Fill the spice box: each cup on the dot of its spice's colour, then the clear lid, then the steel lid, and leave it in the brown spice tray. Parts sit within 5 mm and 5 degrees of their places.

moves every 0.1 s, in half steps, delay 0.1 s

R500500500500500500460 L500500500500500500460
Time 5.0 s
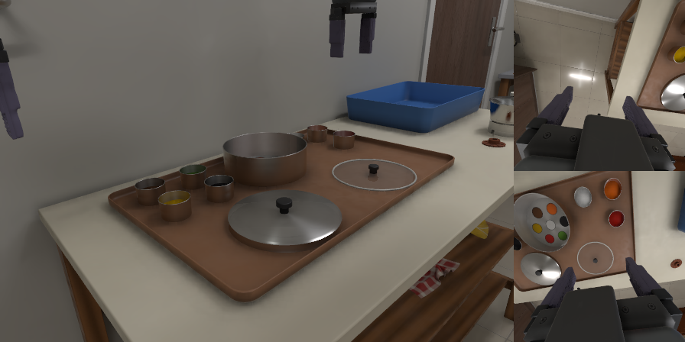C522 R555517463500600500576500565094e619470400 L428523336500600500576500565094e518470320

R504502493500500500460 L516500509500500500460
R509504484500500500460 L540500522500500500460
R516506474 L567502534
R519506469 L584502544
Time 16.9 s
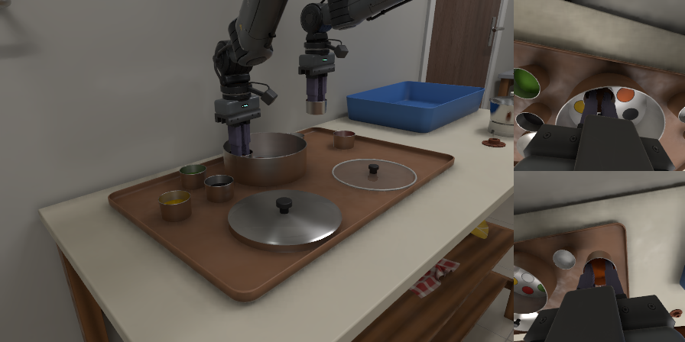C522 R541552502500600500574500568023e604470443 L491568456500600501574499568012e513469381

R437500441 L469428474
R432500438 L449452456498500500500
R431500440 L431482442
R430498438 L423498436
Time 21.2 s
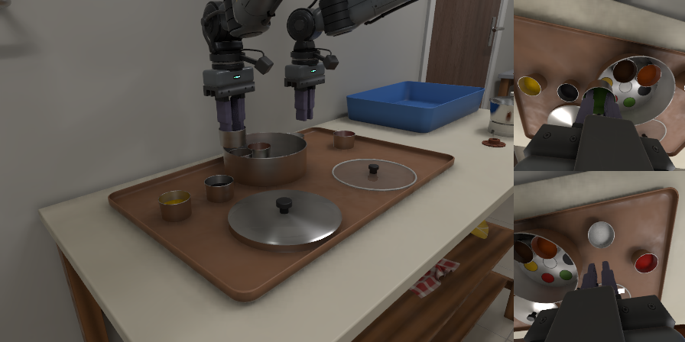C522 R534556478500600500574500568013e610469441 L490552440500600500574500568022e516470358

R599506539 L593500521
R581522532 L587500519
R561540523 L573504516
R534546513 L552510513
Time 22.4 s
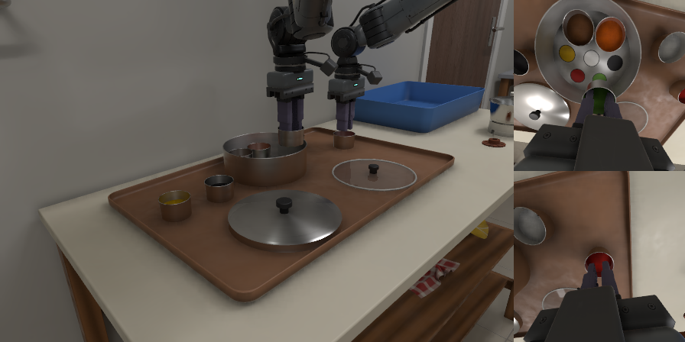C522 R559567488500600500574500568013e618467436 L519556446500600500574500568022e519470363

R500520500 L500558500
R500520500 L500560500
R500516500 L498552500
R500512500 L498534500
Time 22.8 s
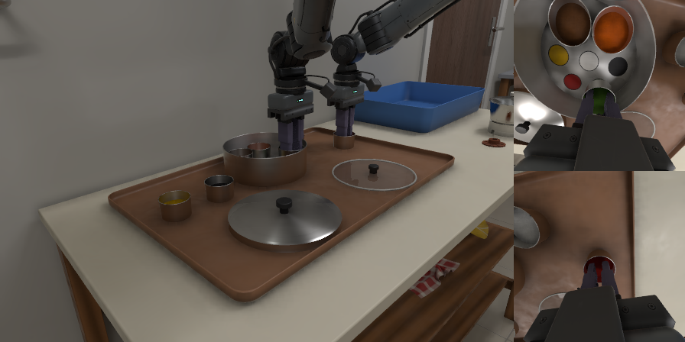C522 R559571488500600500574500568013e617468437 L519568446500600500574500568022e522469368

R500508500500500500511 L502518501502500500490
R498504500 L500510500
L500506498
hold
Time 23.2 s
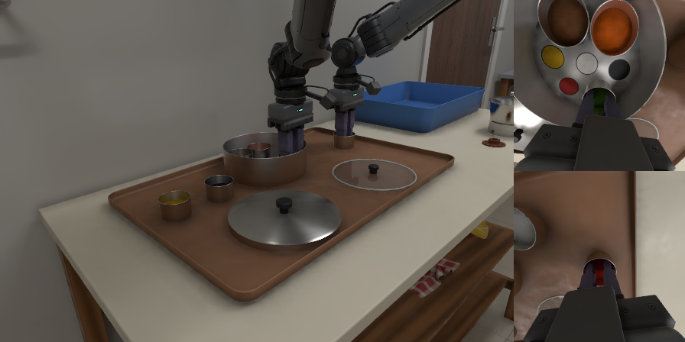C522 R559572488500600500574500568022e616468438 L519571447500600500574500568022e522469370

hold
hold
hold
hold
R500472500 L500472500
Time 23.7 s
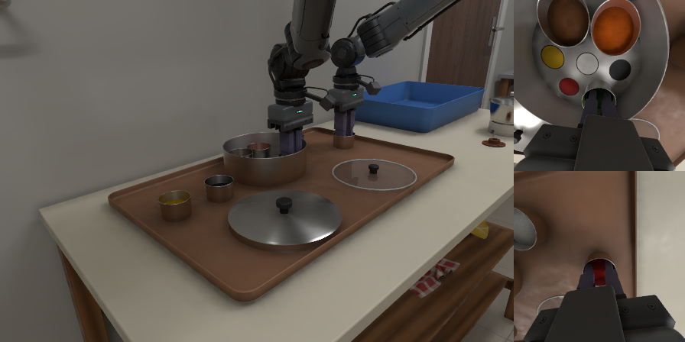C522 R559572488500600500574500568023e616468438 L519572446500600500574500568012e523469371

R500442498 L497442497
R496420493 L481428482
R484412485 L460428468
R458436460 L437454449
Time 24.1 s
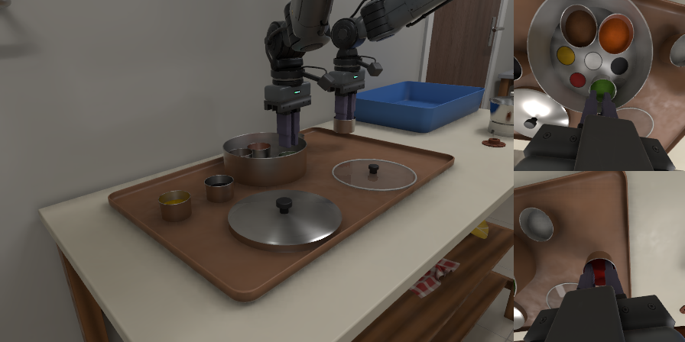C522 R558559487500600500574500568023e620466434 L517560444500600501574499568012e521469364

R438468438 L420484437
R427488427 L412498430
R423496425 L412500432
R425500425498500500500 L415500434
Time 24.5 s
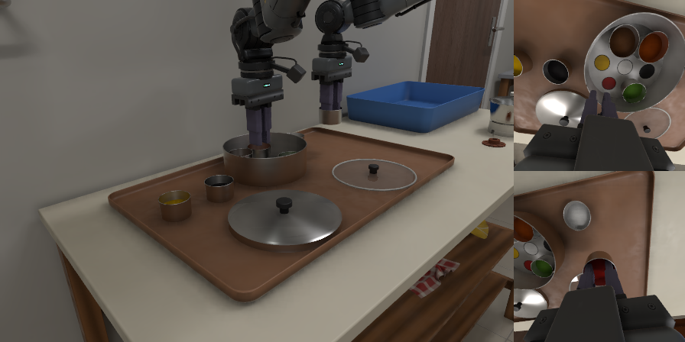C522 R545552474500600500574500568023e622466435 L500555431500600501574499568012e519468350

R427500425 L415502434
R425500425 L415502434
R424498427 L415500434
R423498425 L415500434
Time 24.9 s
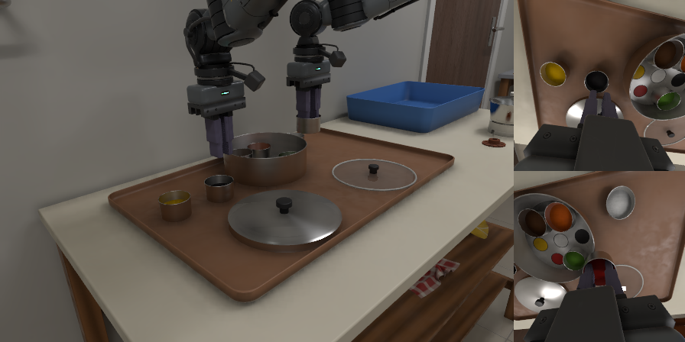C522 R529552457500600500574500568023e614469441 L481556416501600500574499568012e524466344

R425498425 L417504435
R433500431 L430522446
R441502442 L448540461
R458510459 L472546478
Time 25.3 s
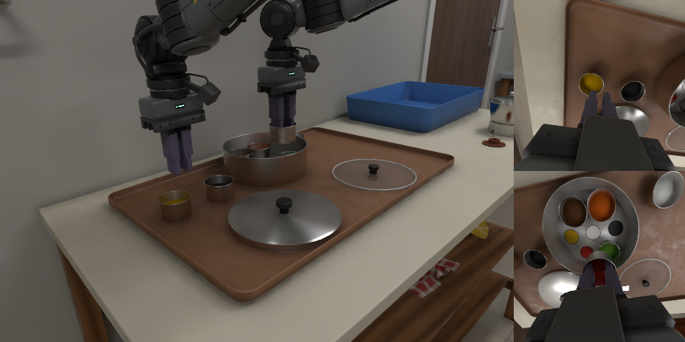C522 R513552441500600500574500568023e600470442 L465559403501600501574499568012e526466346

R473514473 L490540492
R489510486 L498522500
L500506500
L500500500
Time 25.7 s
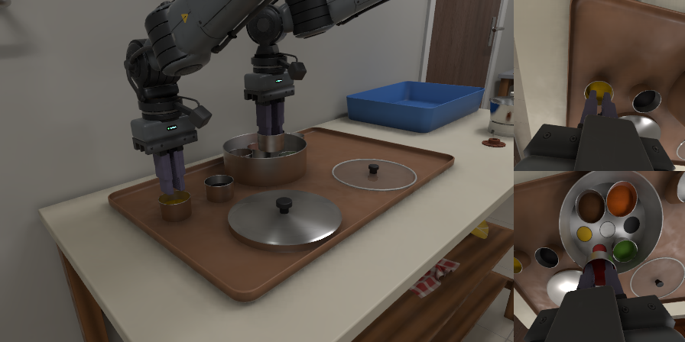C522 R508554436500600500574500568023e593470440 L463566401500600500574499568012e523467349

hold
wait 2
R502508500 L500506500
R502520500 L500512500
R500540500 L500516500
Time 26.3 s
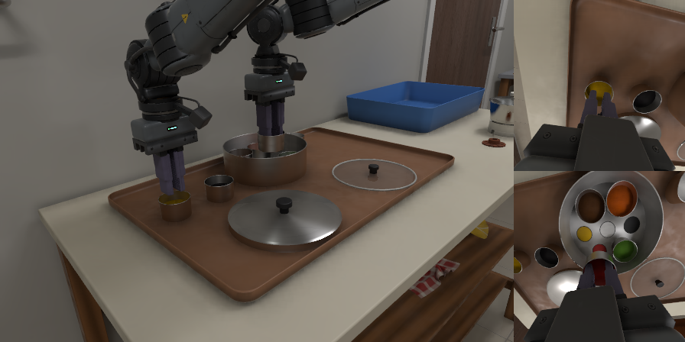C522 R508555436500600500574500568023e593470439 L463566401500600500574500568012e523467349

R498558500 L500520500
R498560500 L500520500
R500550500 L502518500
R500534500 L500512500
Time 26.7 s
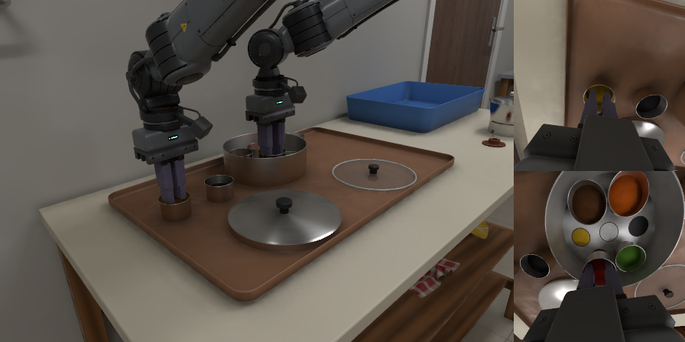C522 R508566436500600499574500568023e588469437 L462570401500600500574500568012e521468350

R500520500500500500490 L500508500500500500511
R500510500
R500504500
hold
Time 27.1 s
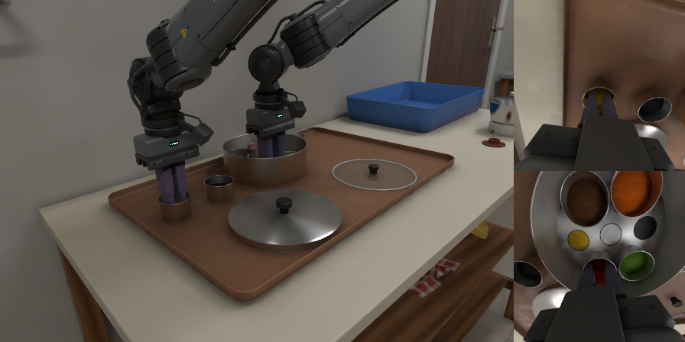C522 R508571436500600500574500567023e584468437 L463572400500600500574500568012e520468351

hold
hold
R500500500
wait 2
R500474500 L500470500
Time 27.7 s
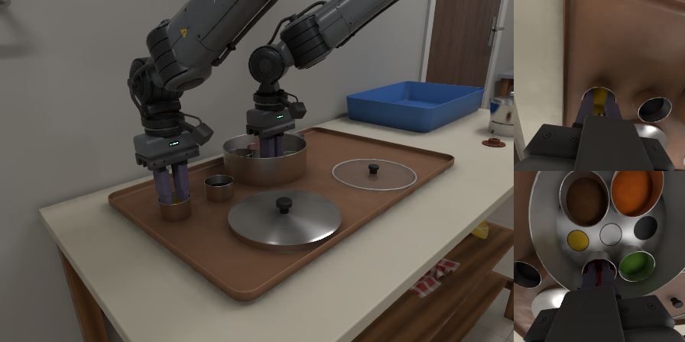C522 R508572436500600499574500568013e584468437 L463572400500600500574500568022e520468351

R500446502 L500440502
R508430517 L508418508
R515428538 L517412521
R523452564 L536438547
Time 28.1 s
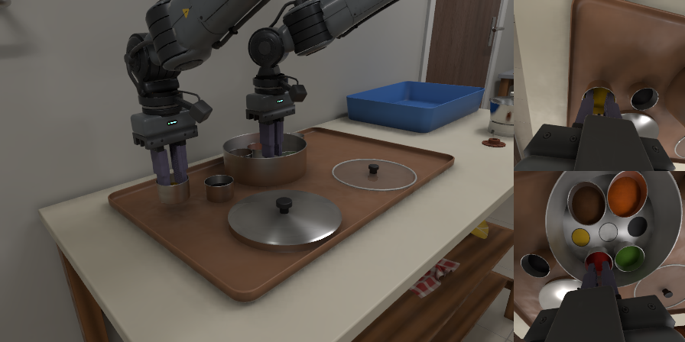C522 R509562437500600499574501567013e590469438 L463561401500600500574500568022e525467348

R530480585 L556470571
R533496597502500500500 L567490583
R533500597 L567496585
R532500595 L567500585
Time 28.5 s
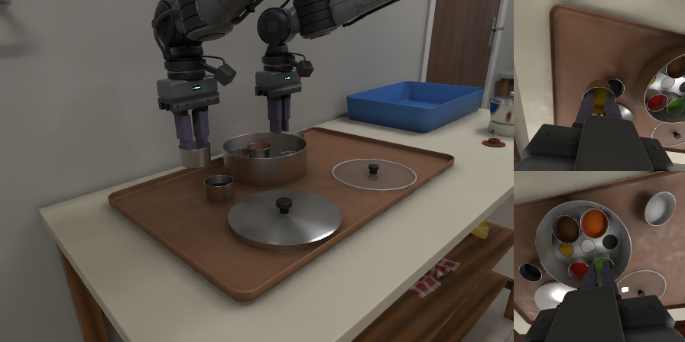C522 R514555454500600500574500568013e598470442 L474552415500600500574500568022e523467345

R532500595 L567500585
R532502595 L561500578
R531506591 L552504566
R525524574 L540510548500500500500
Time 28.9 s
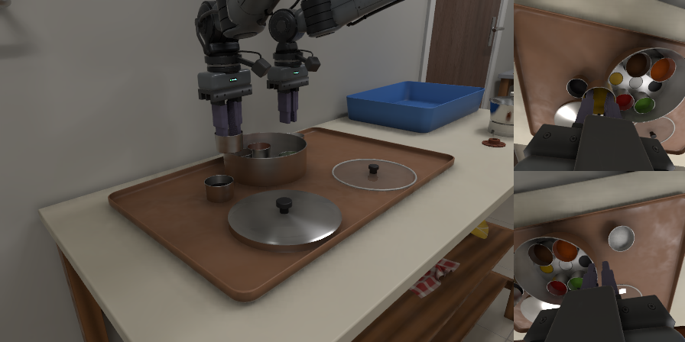C522 R521556475500600500574500568013e601470445 L488552433500600500574500568022e517469352

R519542553 L526514531
R508546527 L511510514
R502536510
R500520500
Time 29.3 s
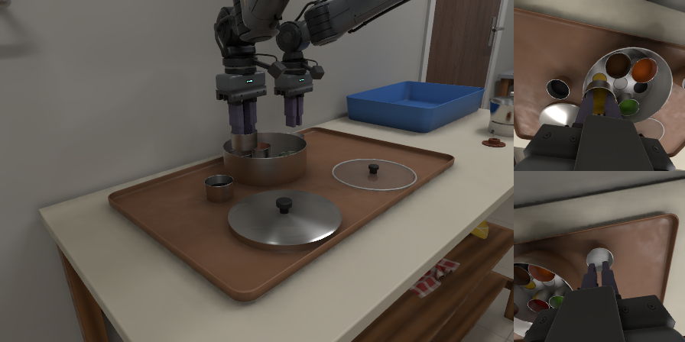C522 R525563488500600500574500568013e597470448 L494555441500600500574500568022e515470358

R500506500
hold
R500500500
L500502500
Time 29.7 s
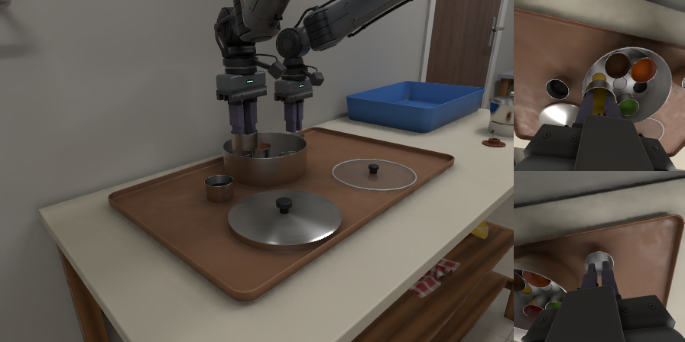C522 R525566488500600500574500568013e596470448 L494555441500600500574500568022e515470358

R500506500 L498508500
R498512500 L498518500
R498516500 L498538500
R500520500 L498558500
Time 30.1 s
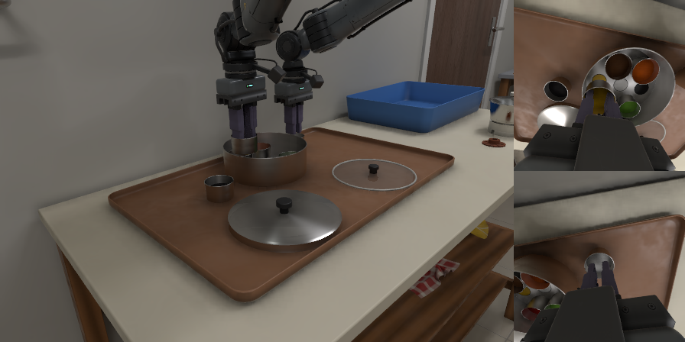C522 R525567488500600500574500568013e596470449 L494558441500600500574500568022e515470359

R500520500 L500560498
R500516500 L502550500
R500512500 L500534500
R500508500500500500511 L500520500500500500490
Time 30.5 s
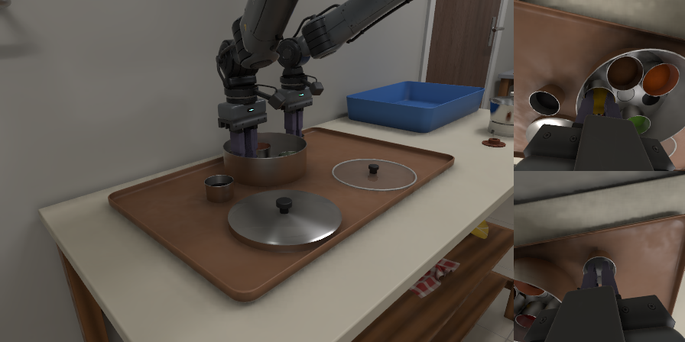C522 R525571488500600500574500568013e594470450 L494570441500600500574500568022e516470365

L500510500
L500506500
hold
hold
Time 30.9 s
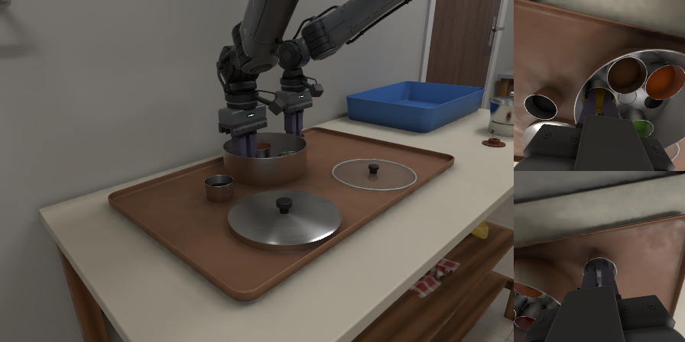C522 R525572488500600500574500568016e593470450 L494572441500600500574500568012e516470367

L498500500
hold
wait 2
R500476500 L500476500
R500448500 L500452498
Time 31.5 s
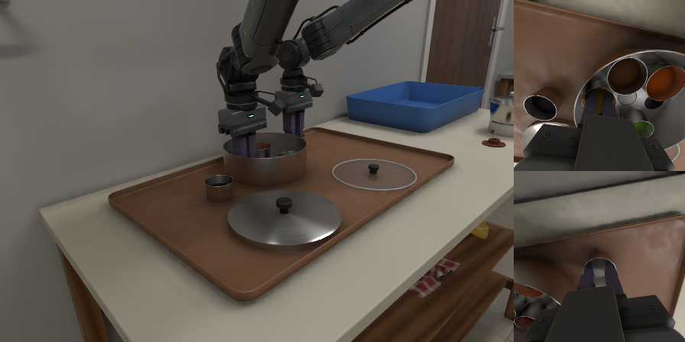C522 R525572488500600500574500568023e593470450 L494572441500600500574500568012e515470367

R497426497 L495434489
R493418487 L488430476
R479434464 L475450454
R465460438 L464476432
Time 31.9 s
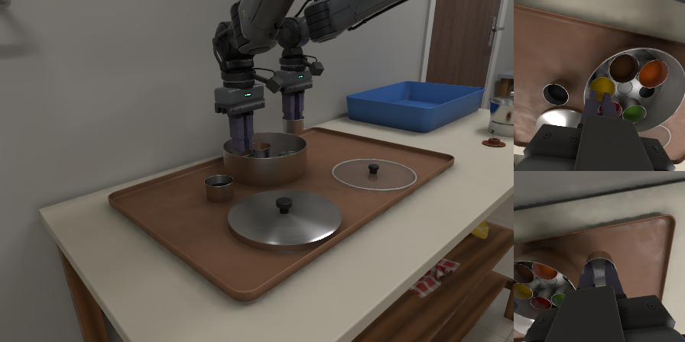C522 R525558487500600500574500568023e599470447 L492559439500600500574500568012e516470358

R455482422 L457494422
R454494418 L458506426
R454500418 L468526444
R455500420 L478544460
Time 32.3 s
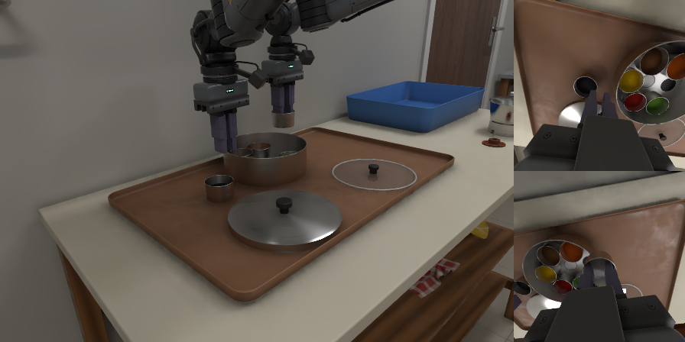C522 R516552471500600500574500568023e599470445 L484556423500600500574500568012e520468347

R456500426 L489544480
R462504435 L496534493
R473510453 L500518500
R483514471 L500506500
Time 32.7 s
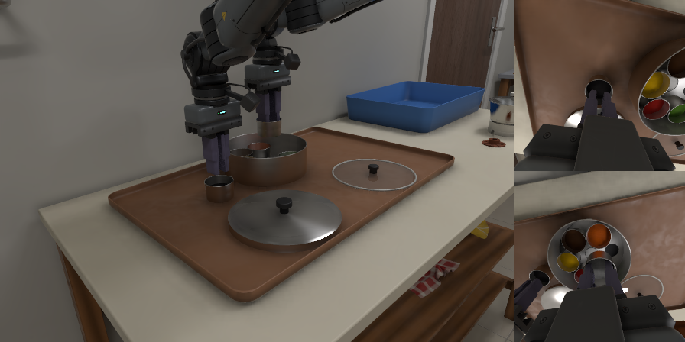C522 R507552455500600500574500568023e592470444 L481565417500600500574500568012e521468348

R492510485
L500500500
hold
hold
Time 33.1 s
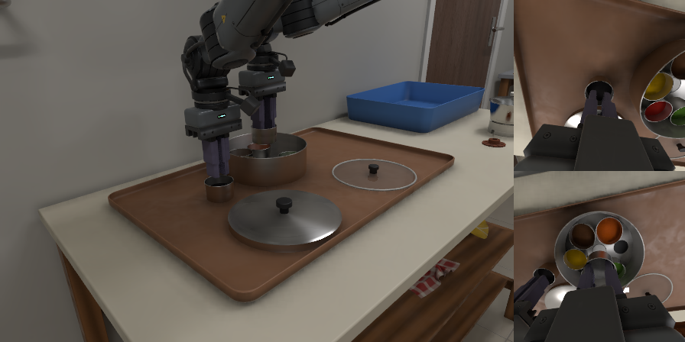C522 R505555451500600500574500568023e589470443 L481566417500600500574500568012e521468348

R500508502 L500506500
R500518502e495500503 L498512500
R498538500e486498503 L500518500
R499556502 L500520500
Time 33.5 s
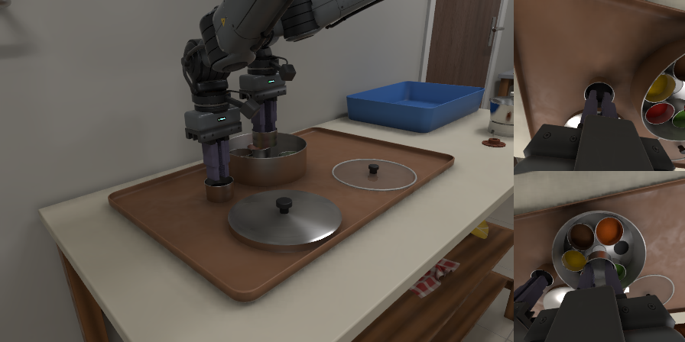C522 R505558451500600500574500568023e589470443 L481568417500600500574500568012e520468349

R500560500 L500520500
R500552500 L500516502
R500536500 L500512502
R500520500500500500490 L500508500500502500511
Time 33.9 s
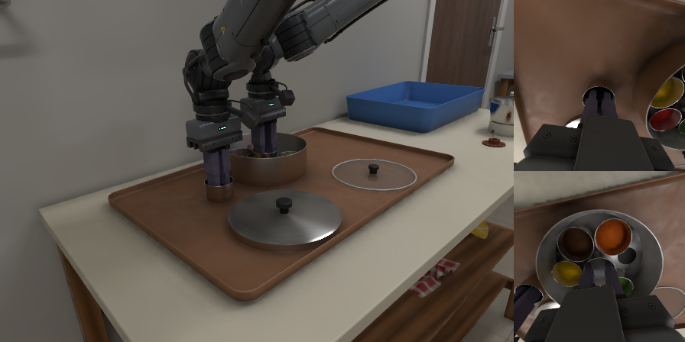C522 R505570451500600500574500568023e583469443 L481572418500600500574500568012e519468351

R500510500
L500500500500500500500
R502506500
hold
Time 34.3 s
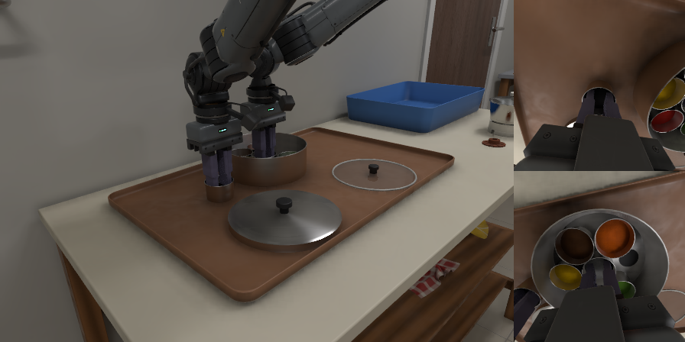C522 R505572451500600500574500568013e581468443 L481572418500600500574500567021e519468351

hold
hold
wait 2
R500472500 L500486500
R504446499500500500525 L500474500
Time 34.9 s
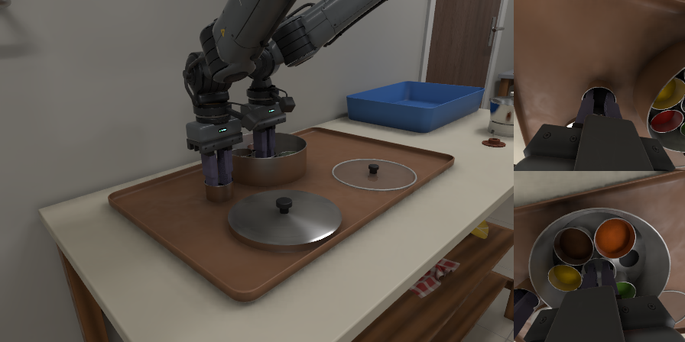C522 R505572451500600500574500568013e580468443 L481572418500600500574500567022e519468351

R518430496 L500470498
R537430491 L500466500
R564452483 L503442505
R587480478 L511422514
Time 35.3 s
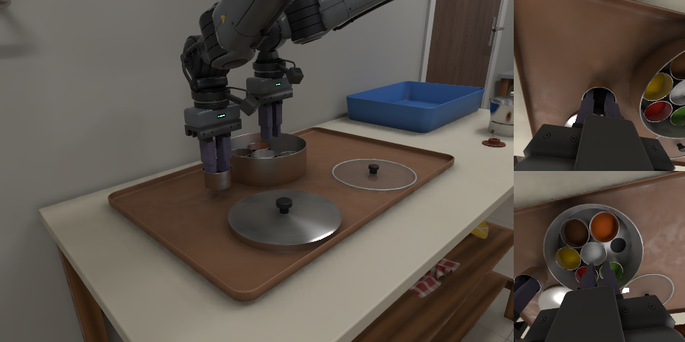C522 R510557450500600500574500568024e592470443 L481564418500600500574500567022e521468348

R597496475 L530436534
R597500475 L550462558
R595502478 L558484575
R595502478 L561496576
